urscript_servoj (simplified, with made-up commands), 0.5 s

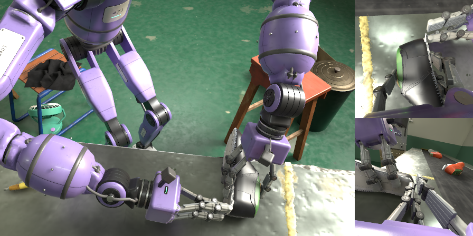R joints 74 74 -63 95 41 11 -146, 734 -131 56, 67 71 -23, 72 -69 -4, 2. L joints 135 43 -125 75 143 -34 168, 723 -35 35, 13 -42 -90, -68 -70 22, 84. Torso joints 334. Camera 919 -399 730, -52 40 -75, 61 79 0
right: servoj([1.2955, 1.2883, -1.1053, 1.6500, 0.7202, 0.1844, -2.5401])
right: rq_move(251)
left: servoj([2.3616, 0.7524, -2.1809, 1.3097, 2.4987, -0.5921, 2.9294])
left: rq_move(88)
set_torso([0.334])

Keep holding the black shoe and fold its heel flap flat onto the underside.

right: servoj([1.2882, 1.2851, -1.0992, 1.6461, 0.7269, 0.1944, -2.5376])
right: rq_move(219)
left: servoj([2.3598, 0.7564, -2.1800, 1.3138, 2.4994, -0.5836, 2.9305])
left: rq_move(28)
